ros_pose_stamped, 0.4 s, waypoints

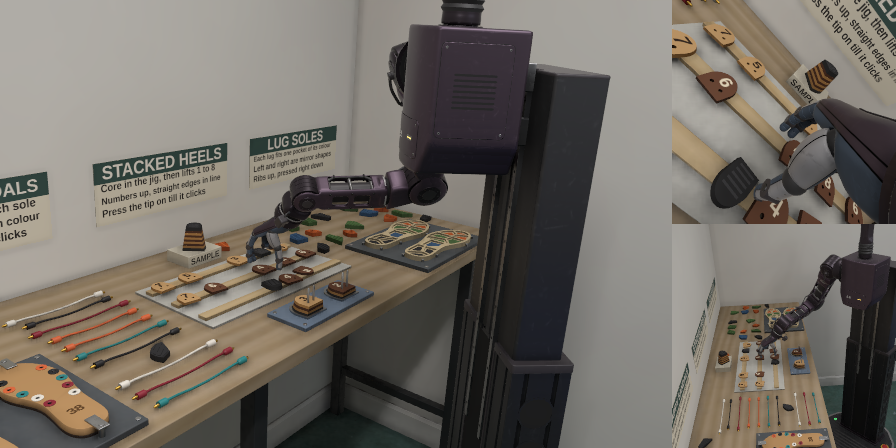R 338 -375 62, -1 0 -100, 78 -63 -1, 66, tips 13 0 105, 20 78 105, 5 78 106, -8 34 55, -18 33 50. Base. Camera 363 1028 601, -12 -95 -30, -99 11 5
pose: {position: {x: 0.3380, y: -0.3754, z: 0.0623}, orientation: {x: -0.902, y: -0.433, z: 0.002, w: 0.002}}
gripper: {position: 0.0657}
thumb: {thumb_x: 0.0128, thumb_y: -0.0001, thumb_z: 0.1048}
index: {index_x: 0.0197, index_y: 0.0781, index_z: 0.1055}
middle: {middle_x: 0.0053, middle_y: 0.0784, middle_z: 0.1056}
ring: {ring_x: -0.0084, ring_y: 0.0341, ring_z: 0.0554}
little: {little_x: -0.0177, little_y: 0.0326, little_z: 0.0503}
base: {forward: 0.0000, left: 0.0000, turn_left: 0.000}

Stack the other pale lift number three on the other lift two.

pose: {position: {x: 0.4086, y: -0.5025, z: 0.0367}, orientation: {x: -0.889, y: -0.459, z: -0.001, w: 0.001}}
thumb: {thumb_x: 0.0128, thumb_y: -0.0007, thumb_z: 0.1048}
index: {index_x: 0.0196, index_y: 0.0780, index_z: 0.1055}
middle: {middle_x: 0.0053, middle_y: 0.0783, middle_z: 0.1057}
little: {little_x: -0.0175, little_y: 0.0326, little_z: 0.0499}
